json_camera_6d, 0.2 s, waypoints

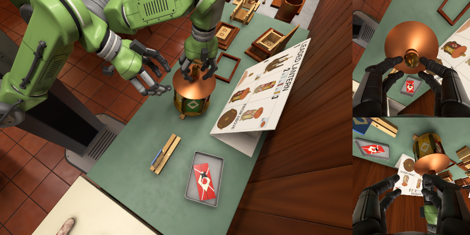R -40 -106 481, 65 30 70, -3 -91 42, 47, tips 18 -32 147, 18 32 146, -18 31 147, -18 -31 147. L 69 -150 571, 1 43 90, 99 -11 5, 35, tips 18 25 146, 18 -26 146, -18 -25 147, -18 24 147. Base. Camera 703, -1 -42 -91
{"right": {"position": [-0.040, -0.106, 0.481], "rotation": [-0.760, 0.295, 0.579, -0.031, -0.906, 0.422], "gripper": 0.047, "thumb": [0.018, -0.032, 0.147], "index": [0.018, 0.032, 0.146], "middle": [-0.018, 0.031, 0.147], "ring": [-0.018, -0.031, 0.147]}, "left": {"position": [0.069, -0.150, 0.571], "rotation": [-0.118, -0.897, 0.425, 0.993, -0.109, 0.045], "gripper": 0.035, "thumb": [0.018, 0.025, 0.146], "index": [0.018, -0.026, 0.146], "middle": [-0.018, -0.025, 0.147], "ring": [-0.018, 0.024, 0.147]}, "base": [0.000, 0.000, 0.000]}

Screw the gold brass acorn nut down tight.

{"right": {"position": [-0.040, -0.106, 0.481], "rotation": [-0.761, 0.295, 0.578, -0.031, -0.906, 0.421], "gripper": 0.047, "thumb": [0.018, -0.032, 0.147], "index": [0.018, 0.032, 0.146], "middle": [-0.018, 0.031, 0.147], "ring": [-0.018, -0.031, 0.147]}, "left": {"position": [0.077, -0.154, 0.572], "rotation": [-0.602, -0.720, 0.346, 0.799, -0.546, 0.253], "gripper": 0.034, "thumb": [0.018, 0.025, 0.146], "index": [0.018, -0.026, 0.146], "middle": [-0.018, -0.025, 0.147], "ring": [-0.018, 0.025, 0.147]}, "base": [0.000, 0.000, 0.000]}
